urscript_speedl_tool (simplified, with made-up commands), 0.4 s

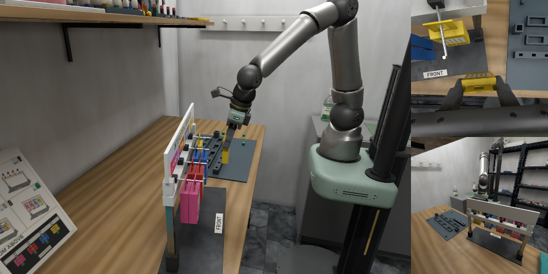R 78 356 832, -26 96 6, 15 -2 99, 51. Base. Camera 573, 0 38 92, 100 -1 0

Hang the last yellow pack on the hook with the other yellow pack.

speedl(in_tool([0.056, -0.081, -0.006, 0.05, 0.00, -0.11]), a=5)
rq_move(146)
set_base([0.000, 0.000, 0.000])
